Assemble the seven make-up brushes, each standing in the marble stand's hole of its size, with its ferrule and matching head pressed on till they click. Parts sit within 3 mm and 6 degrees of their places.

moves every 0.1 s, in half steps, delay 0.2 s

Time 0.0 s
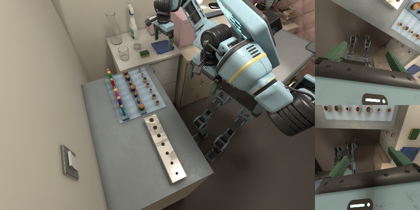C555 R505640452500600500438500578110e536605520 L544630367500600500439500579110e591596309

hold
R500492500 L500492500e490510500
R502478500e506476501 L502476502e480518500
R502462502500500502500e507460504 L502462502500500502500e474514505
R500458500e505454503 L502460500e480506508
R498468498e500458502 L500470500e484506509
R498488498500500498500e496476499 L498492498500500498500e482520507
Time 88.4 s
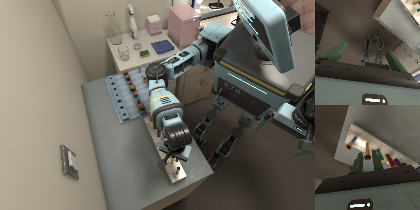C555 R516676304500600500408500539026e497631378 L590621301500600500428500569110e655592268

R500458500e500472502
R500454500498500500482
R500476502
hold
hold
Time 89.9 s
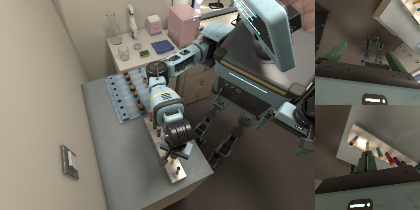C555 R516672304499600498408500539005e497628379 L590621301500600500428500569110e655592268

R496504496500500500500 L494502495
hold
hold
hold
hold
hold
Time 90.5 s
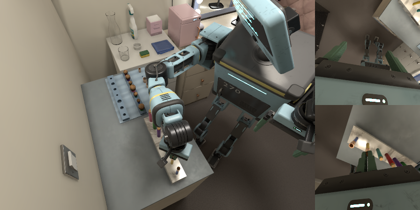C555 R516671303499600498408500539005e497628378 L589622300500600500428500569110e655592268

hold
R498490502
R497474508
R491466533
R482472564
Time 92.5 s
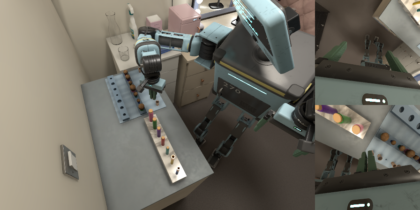C555 R492666379499600498408500539005e484629456 L590622301500600500428500569110e655592268

R470528602
R470532602
R470534602
R468534601502500498500e568490569
R468534601e565492557
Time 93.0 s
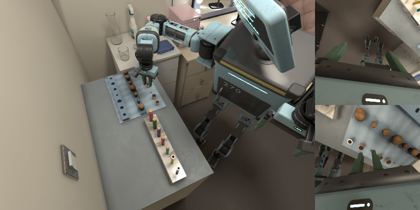C555 R483673407499600498408500539031e499627484 L590622301500600500428500569110e655592268

R470534602e565488551
R470532602e564486545
R470534602e557488536
R470534602502500500500e549490529
R470532600e540494522
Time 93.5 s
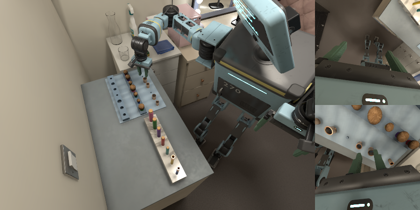C555 R474683435501600499408501539033e518623500 L590622301500600500428500569110e655592268

R470532596e531496515
R477524574e521496510
R487518551502500500500e512498505
R494508523
R497502506
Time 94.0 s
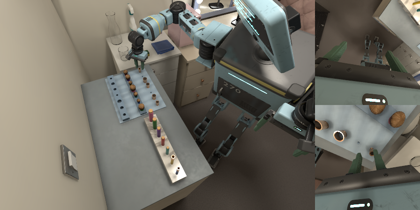C555 R466691460501600499408501539033e528622505 L590622301500600500428500569110e655592268

hold
R500500500
R500502500
R500516498
R498532498
R498534498
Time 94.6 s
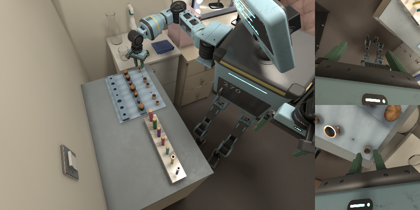C555 R465692463501600500408501539033e528621505 L590622301500600500428500569110e655592268

R500528500
hold
R500504500
hold
R500500500500500500467
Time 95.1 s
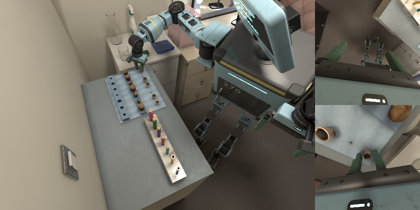C555 R465699463501600500408501539033e527622505 L590622301500600500428500569110e655592268

hold
hold
hold
hold
hold
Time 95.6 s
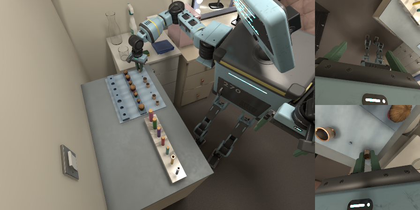C555 R465699463501600500408501539017e527622505 L590622301500600500428500569110e655592268

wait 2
R500484498
R503466492
R509452469e504502502
R518446441e490506495
R522446418e475504487
R526450404e462506480
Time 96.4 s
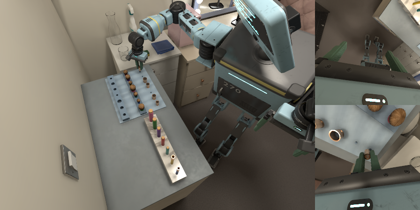C555 R467691458500600500408500539017e527622505 L590622301500600500428500569110e655592268

R528454400e454510475
R530458400
R530458400
R530458400
R528456400
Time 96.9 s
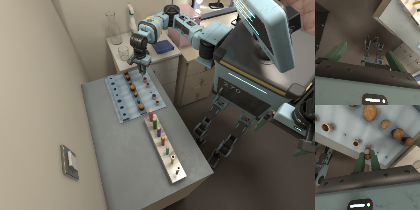C555 R475678433500600501408500539017e517623499 L590622301500600500428500569110e655592268

R528458400
R530458400
R530460398
R530466398
R530474396
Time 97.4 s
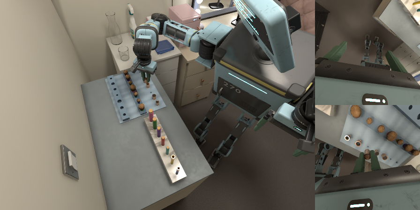C555 R483666405500600501408500539017e498626483 L590622301500600500428500569110e655592268

R531482395e449502390
R533488393e459492391
R533494393e467498386
R531502393e477500387
R531510395e487494392
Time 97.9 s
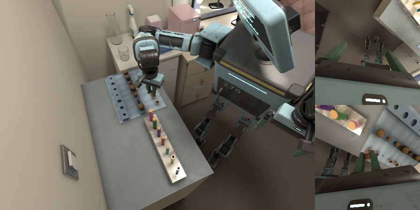C555 R492660377500600501408500539017e483628454 L590622301500600500428500569110e655592268

R531508393e494482395
R533512395e503486394
R531510393
R531512395
R531516395
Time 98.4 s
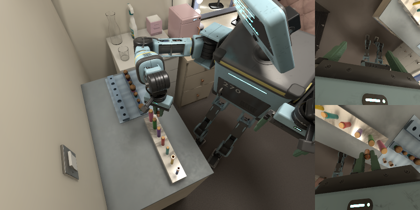C555 R502663345500600501408500539017e481625417 L590621301500600500428500569110e655592268

R530518396
R530520402
R522518424
R513516449
R506510477e510498481
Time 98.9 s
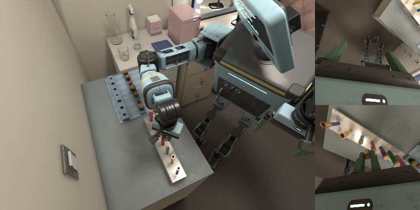C555 R509667320500600501408500539017e487626395 L590622301500600500428500569110e655592268

R501504494
hold
hold
R500508502
R498514504
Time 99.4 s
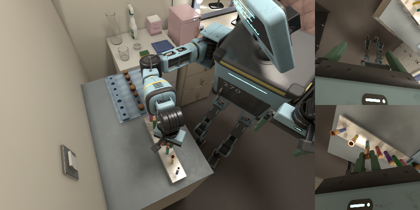C555 R511669315500600500408500539017e490626389 L590622301500600500428500569110e655592268

R498518502
R500520500
R500520500
R500518500
hold
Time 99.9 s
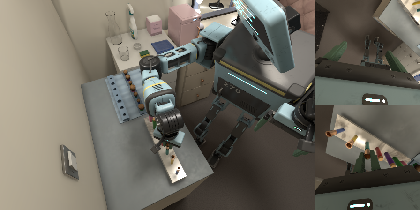C555 R510673315500600500408500539017e490629390 L590622301500600500428500569110e655592268

hold
hold
R500506500500500500511
hold
hold
hold
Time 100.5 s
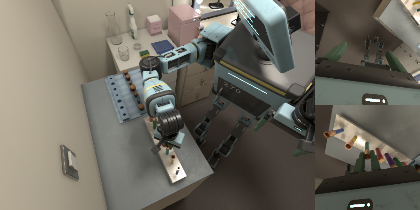C555 R510674315500600500408500539019e490630390 L590622301500600500428500569110e655592268

R500494500
R500472500
R502454500
R502464500
hold
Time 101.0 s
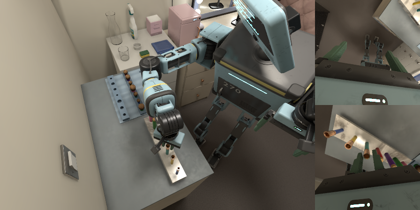C555 R510672315500600500408500539028e490629390 L590622301500600500428500569110e655592268

hold
R498500500502500500480
R500500500
hold
hold
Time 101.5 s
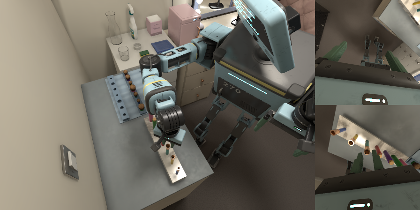C555 R510668315500600500408500539019e490627389 L589622301500600500428500569110e655592268

R500502500
R500510500
R500520500
R498526500
R498530500
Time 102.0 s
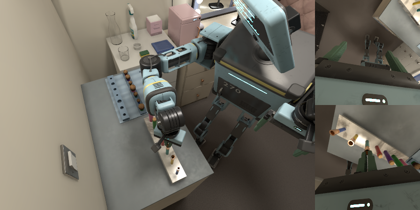C555 R511669315500600501408500539005e490627389 L590622301500600500428500569110e655592268

R500540502e497514506
R498548502
R498548502
hold
hold
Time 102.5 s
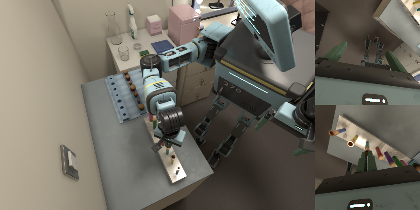C555 R511670315499600499408500539005e490627390 L590622301500600500428500569110e655592268

hold
R498530502
R498510504
R497488506502500498500
R500468516
R507460547
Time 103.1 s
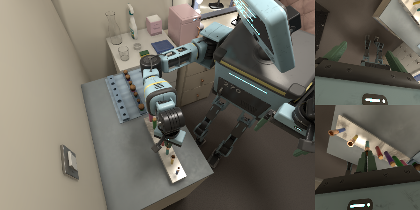C555 R511670315500600500408500539005e490628389 L590622301500600500428500569110e655592268

R512472580
R510490598e468496579
R510500603e469500587
R505508607e472508596
R501516609e478514600
